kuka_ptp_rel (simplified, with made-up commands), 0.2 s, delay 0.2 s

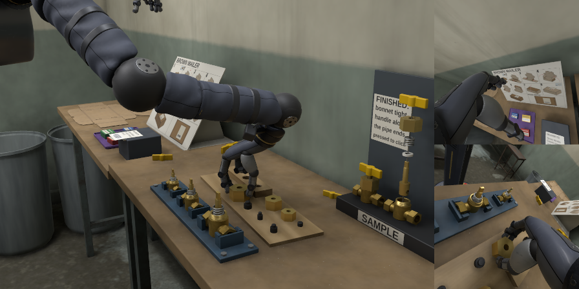R joints -20 51 25 68 89 -94 -118, 260 -561 32, 0 0 -100, 14 99 0, 37, tips 15 21 124, 24 73 125, 6 72 125, -10 40 64, -21 40 57. L joints 93 0 -73 79 54 -98 71, 580 -94 427, 0 0 -100, -100 0 0, 96, tips 15 12 123, 21 -106 124, 4 -106 125, -13 -107 122, -28 -104 102. Torso joints 852. Base. Camera -624 -1000 448, 83 47 -30, 48 -88 -3

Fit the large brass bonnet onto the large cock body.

R: PTP_REL {A1 -5.81, A2 -0.15, A3 6.26, A4 4.91, A5 1.36, A6 -0.93, A7 3.32}
R: GRIP(21.9)
R: SET_ring({ring_x 0.0, ring_y -0.1, ring_z -1.3})
R: SET_little({little_x 0.8, little_y 1.1, little_z -1.6})
L: PTP_REL {A1 0.02, A2 0.01, A3 0.01, A4 0.12, A5 0.00, A6 -0.08, A7 0.08}
